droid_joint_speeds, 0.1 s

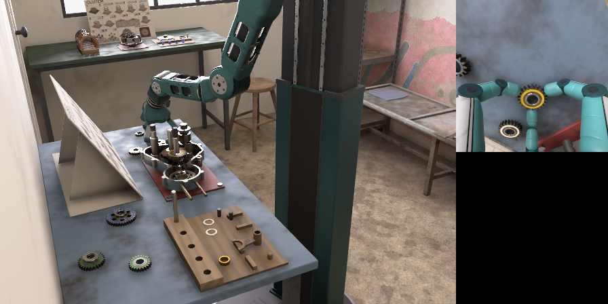R joints 82 18 69 -9 -47 -166, 135 -461 798, 0 0 -100, 3 100 0, 44, tips 0 -30 136, 27 15 137, -27 15 136. Torso joints 761. Base. Camera 933 766 1451, -61 -67 -43, -73 68 -3

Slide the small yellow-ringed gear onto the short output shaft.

[0.00, 0.01, 0.04, 0.01, -0.04, -0.01, 0.81, 0.000, 0.041, -0.010, -0.054, -0.032, -0.021, 0.053, -0.032, -0.021, 0.000, 0.000, 0.000, 0.00]
